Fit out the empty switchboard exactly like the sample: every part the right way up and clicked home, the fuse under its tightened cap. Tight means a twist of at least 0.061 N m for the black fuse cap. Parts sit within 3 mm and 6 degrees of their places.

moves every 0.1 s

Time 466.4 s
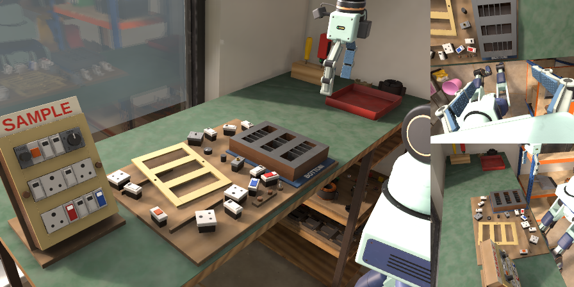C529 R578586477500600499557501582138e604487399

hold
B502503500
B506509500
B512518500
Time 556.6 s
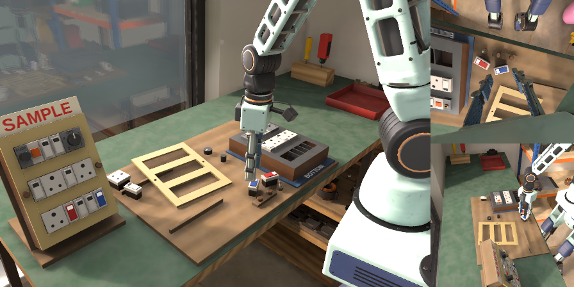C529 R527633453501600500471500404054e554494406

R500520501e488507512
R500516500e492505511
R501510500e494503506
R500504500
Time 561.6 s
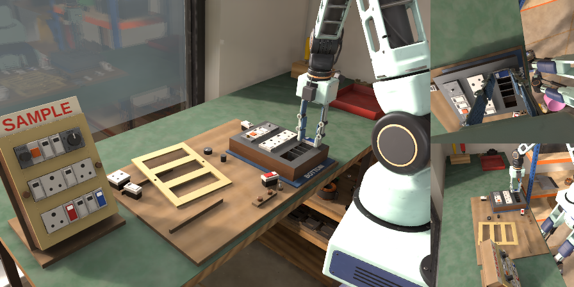C529 R573634496501600500570499429043e565500435

R500512500
hold
hold
R500504499
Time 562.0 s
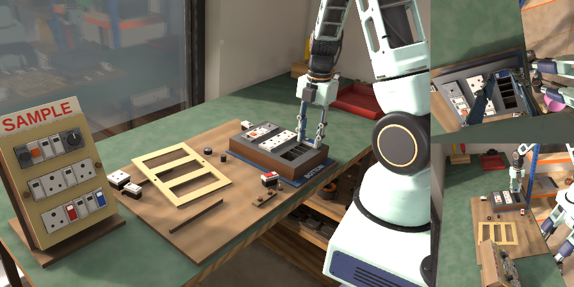C529 R573634496501600500570499429043e565501436

R500501499
R500500499
R500500500500500500511
hold
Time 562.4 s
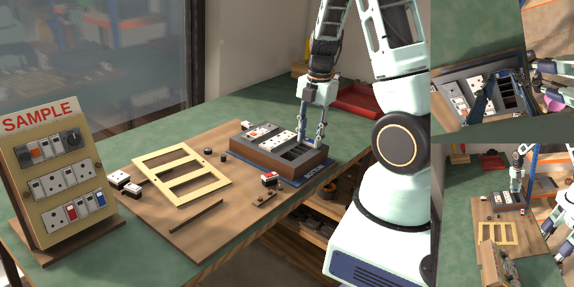C529 R573634496501600500570499429045e565501435

hold
hold
R500499500
R500496500
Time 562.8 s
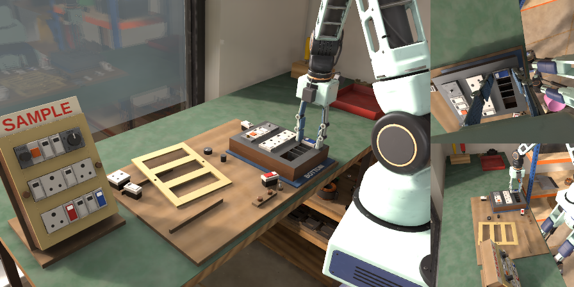C529 R573634496501600500570499429054e565501435

R499492500
R498485502
R495481505500501500500
R487482514500502500500
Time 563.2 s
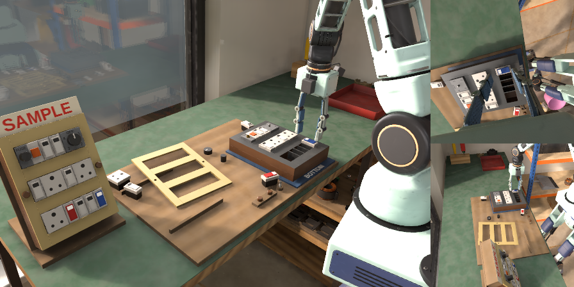C529 R571627498500600500569500428054e566499432

R476487525500502500500
R466495535499503500500
R460500540499504500500
R457502544500505500500
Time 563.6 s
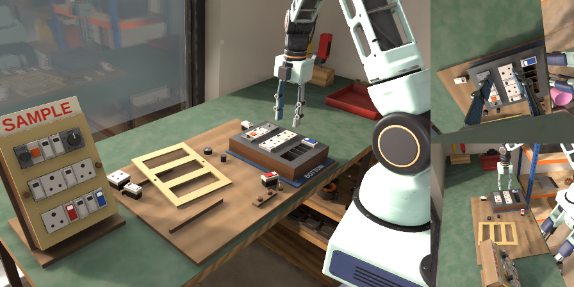C529 R556624514501600498566498425054e558505439

R457502544501505500500
R457503544501504501500
R459504543501504501500
R464506538501504501500
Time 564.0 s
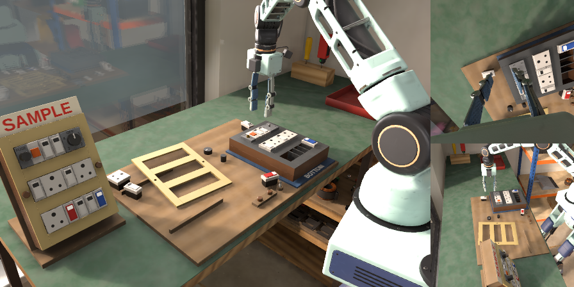C529 R538626533501600498560498420054e549521452

R472509529501503501500
R483510518
R492510509501501501500
R498506504
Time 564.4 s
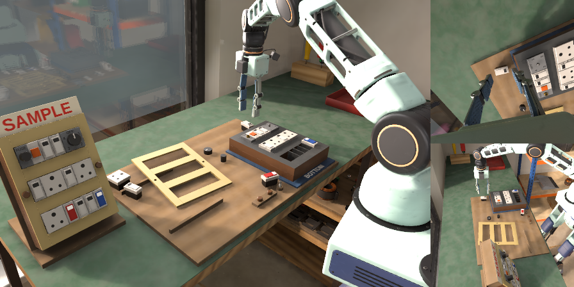C529 R531630540500600498558498419054e546532459

R500503501
hold
hold
hold
hold
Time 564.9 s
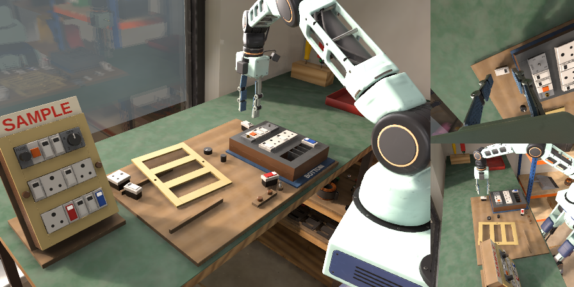C529 R531631540500600499558499419054e546532459

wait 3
R500503500
R500507500
R500515500
R500520500
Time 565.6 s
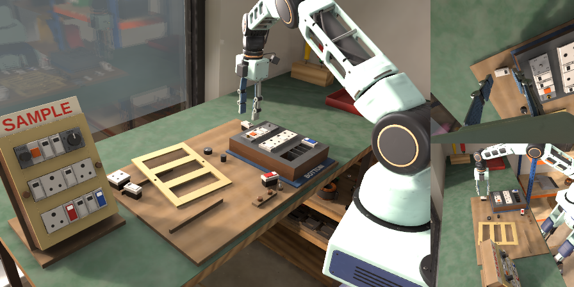C529 R531634540500600499558499419054e546533460

R500520500
R500516500
R500510500
R500504500
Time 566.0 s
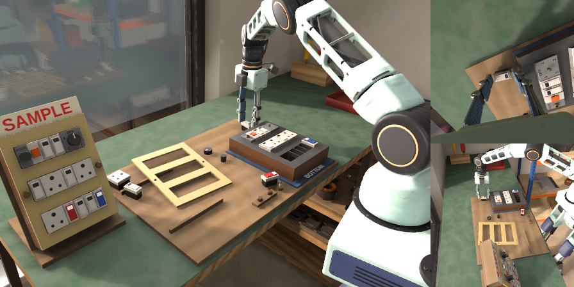C529 R531641540500600499558499419054e545536462

R500501500
hold
hold
R500500500501500500482
hold
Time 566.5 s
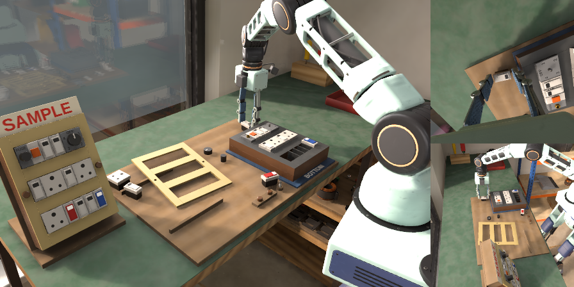C529 R531641540500600500558500419054e545536461

hold
hold
hold
hold
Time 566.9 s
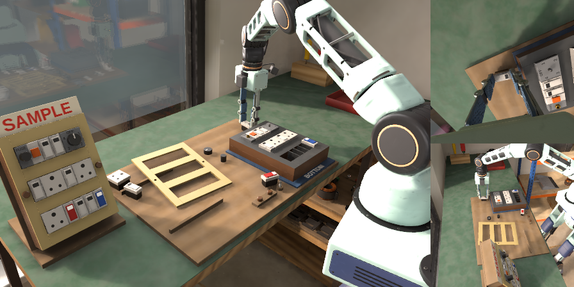C529 R531641540500600500558500419043e545536461

R500498500500500500492
R500494500
R500485500
R500474500
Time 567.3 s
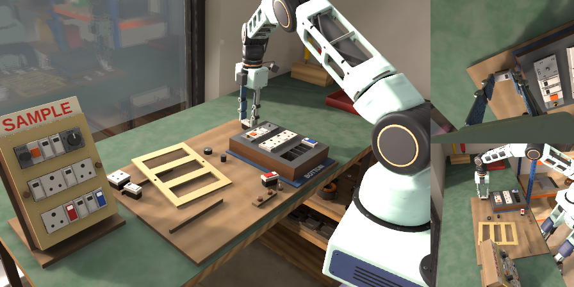C529 R531638540500600500558500419043e546534460

R501466499499499499500
R502463498499497499500
R504469495500489500500
R509477490500479500500
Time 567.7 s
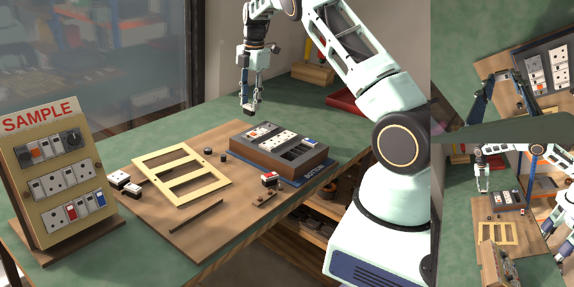C529 R532625540501600500562500422043e548527457

R513488484499470500500
R516495481499462500500
R518500479500457500500
R518500479500457499500
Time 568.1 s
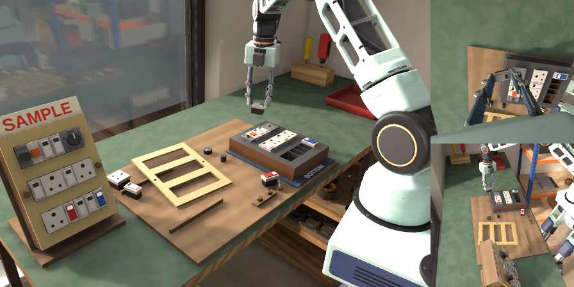C529 R537620532500600500592500461043e554517451

R517500478499457499500
R518501478499456499500
R518501478499456500500
R518500478499455500500
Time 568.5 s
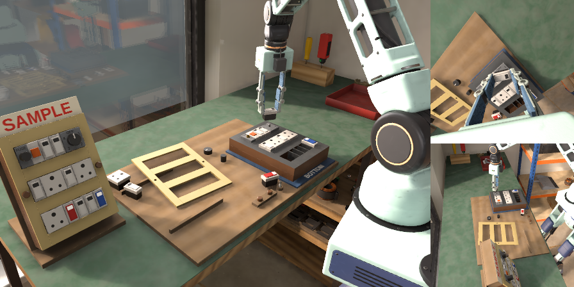C529 R546621521500600500594500535043e563508446

R518500479500456500500
R518500479500457499500
R518500478499456499500
R518500478499457499500
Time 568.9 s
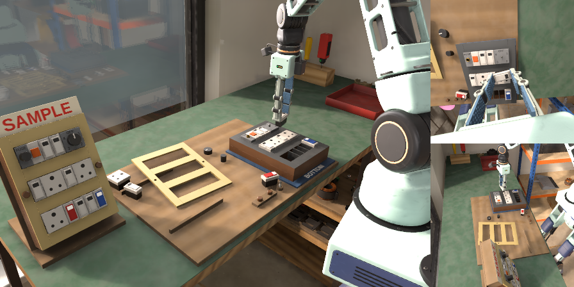C529 R554621511501600500551500586043e571502440

R518501479499456500500
R518500478499456500500
R518500478500457500500
R518501478500456499500
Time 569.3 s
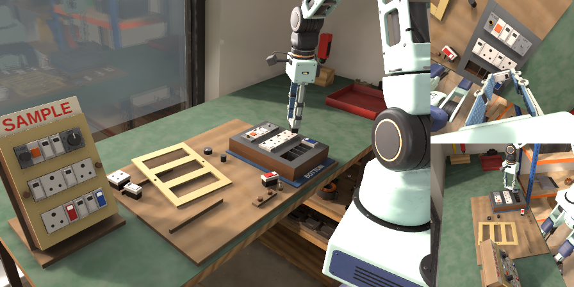C529 R562621502500600500487500599043e579497434

R517501480499458499500
R516502482499463499500
R512503486499471500500
R507504491500482500500
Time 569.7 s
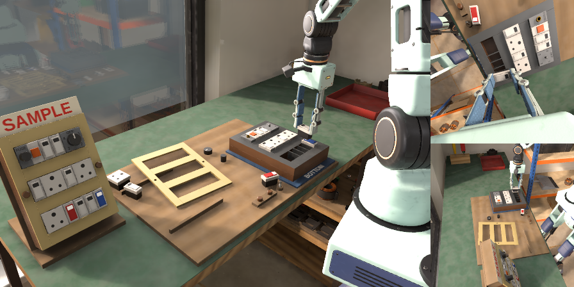C529 R568622493500600500436500577043e584494429

R503504496500491500500
R501503499
hold
R500501500
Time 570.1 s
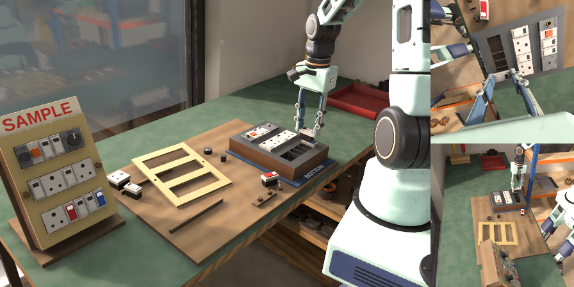C529 R569623492500600500430500572043e584494429

hold
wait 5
R500501500
R500503500
R501507500
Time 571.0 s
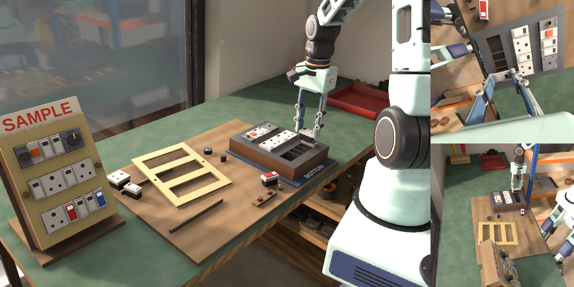C529 R569624492500600500430500572043e584495429

R501510500
R500512500
R500511500
R500508501
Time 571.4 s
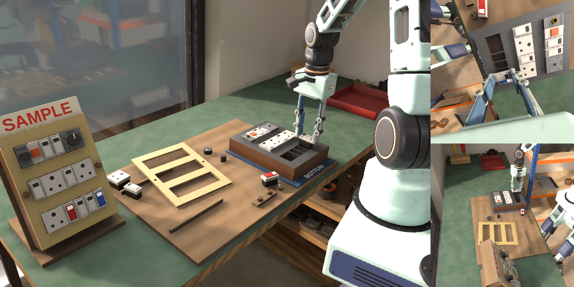C529 R569629492500600500430501572043e584496432

R500505500
hold
R500500500
hold
hold
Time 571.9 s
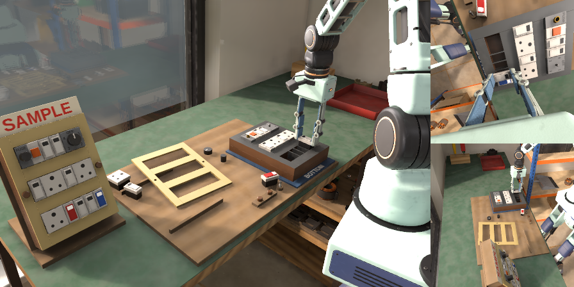C529 R569630492500600500430500572043e584496433

R500502500
R500506500
R500510500
R500514500
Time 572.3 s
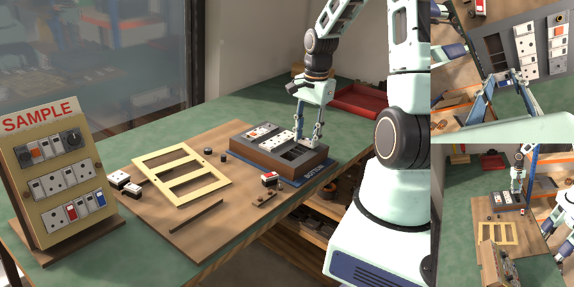C529 R569633492500600500430500572043e584497435

R500513500
R501511500
R501508500
hold
hold
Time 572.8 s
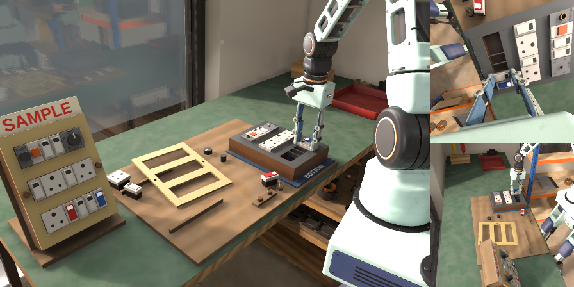C529 R569634492500600500430501572043e584498437

R501503500
R501500500
R501499500
R501499500500500500511
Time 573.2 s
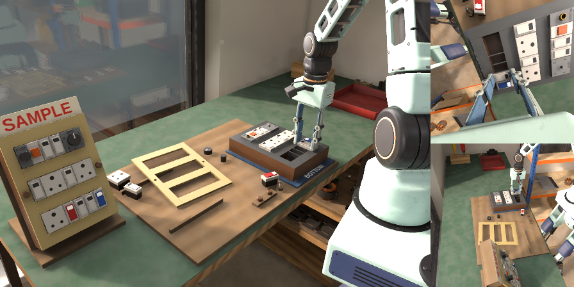C529 R569634492500600500430501572043e584498436

hold
hold
hold
hold
R500497500
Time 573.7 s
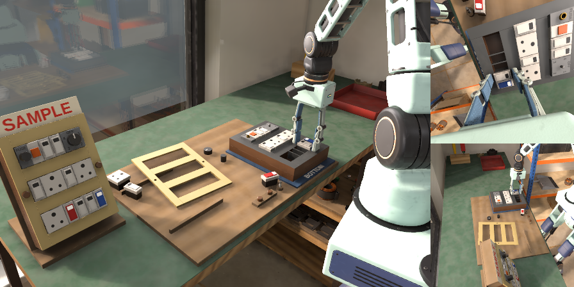C529 R569634492500600499430501572054e584498436

R499493500
R498485499
R494480497500499500500
R483480493
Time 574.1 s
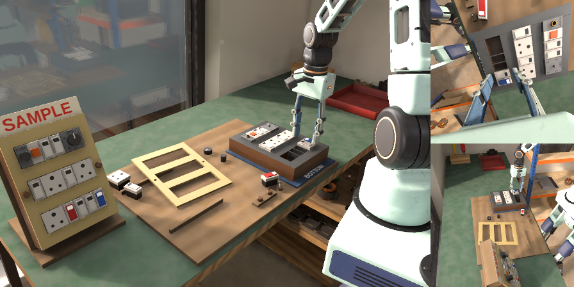C529 R567627492500600500430500571054e584496432

R471485488500498500500
R457492482500497500500
R448499478499497500500
R443501477499497500500
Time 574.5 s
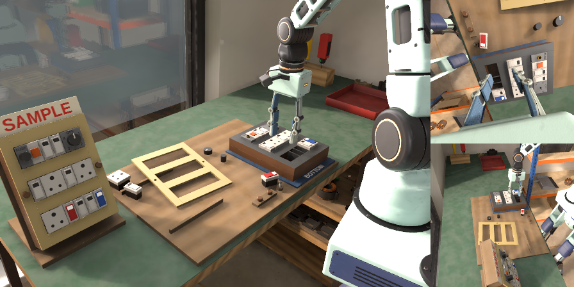C529 R547624484501600500427501568054e579494427

R443501477500497501500
R443501476500497501500
R443501476500496501500
R443502476499496500500
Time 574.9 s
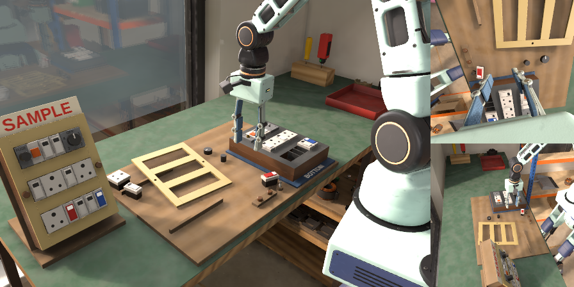C529 R522624474501600500423501564054e570496427

R443501476499497500500
R442501475500497501500
R443501476500496501500
R444501476500496501500
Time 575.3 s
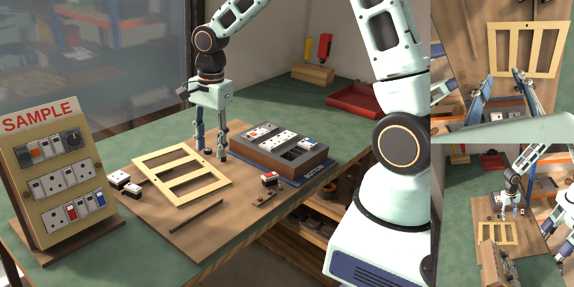C529 R497625464501600499420501560054e558500429

R443501476500497501500
R442501476500497501500
R444501477500497501500
R443501476500496501500
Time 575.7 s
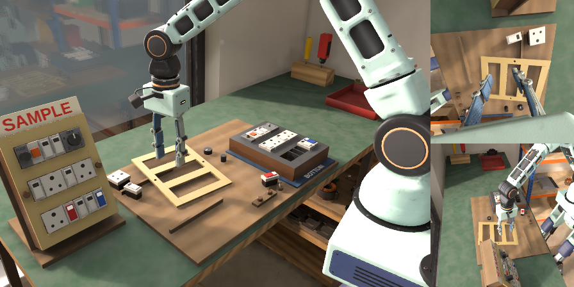C529 R471625454501600500417501556054e543508430

R446502477500496501500
R454505480
R463508484500498501500
R477510491
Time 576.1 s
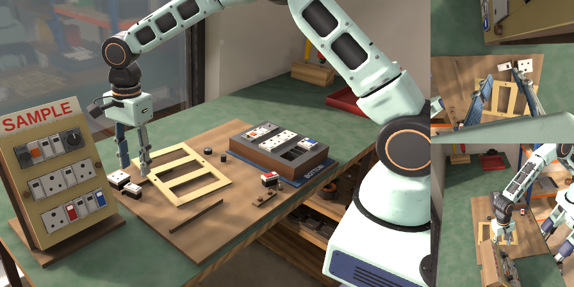C529 R453627447502600499415502553054e529518429

R489510496
R497506499
R499502500
R500501501
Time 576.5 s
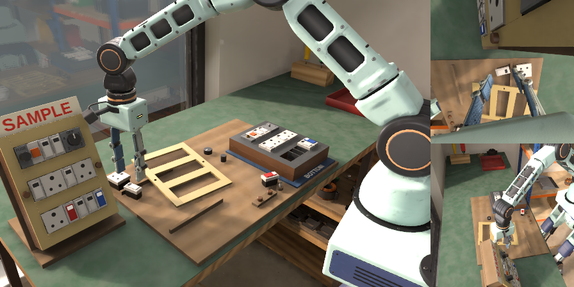C529 R450630446501600500415501553054e527520429

hold
hold
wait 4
R500503500
R500507500
